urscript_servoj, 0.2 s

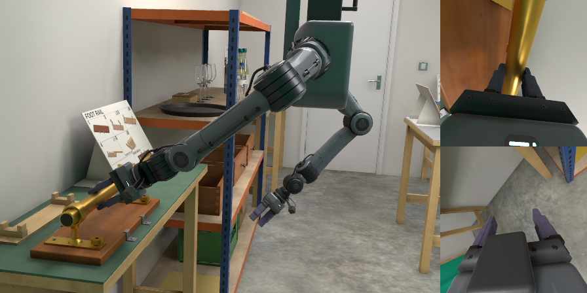R joints -45 13 -11 95 -4 -5 51, 201 -192 658, 64 25 -72, -32 -77 -55, 79. L joints 45 82 -85 95 10 -13 -3, 561 532 951, 86 1 -50, 50 0 86, 37. Torso joints 483. Base. Camera 32 1678 1367, 17 -96 -21, -98 -18 3
servoj([-0.7839, 0.2307, -0.1975, 1.6638, -0.0626, -0.0922, 0.8928]) # right
rq_move(41) # right
servoj([0.7913, 1.4341, -1.4785, 1.6525, 0.1661, -0.2234, -0.0470]) # left
rq_move(154) # left
set_torso([0.483])
set_base([0.000, 0.000, 0.0000])

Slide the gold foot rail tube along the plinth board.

servoj([-0.7826, 0.2302, -0.1980, 1.6637, -0.0626, -0.0931, 0.8926]) # right
servoj([0.7918, 1.4310, -1.4775, 1.6510, 0.1659, -0.2324, -0.0433]) # left
rq_move(113) # left
